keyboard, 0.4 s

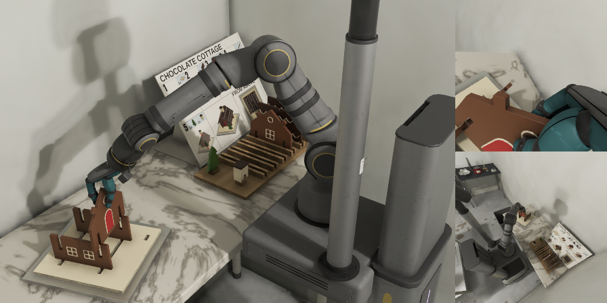R -303 776 1025, 1 100 -3, -97 1 26, 4, tips 13 31 104, 18 48 105, 3 47 104. Base. Camera 946, -2 53 85, 100 3 0

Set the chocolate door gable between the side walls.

> f27 x4
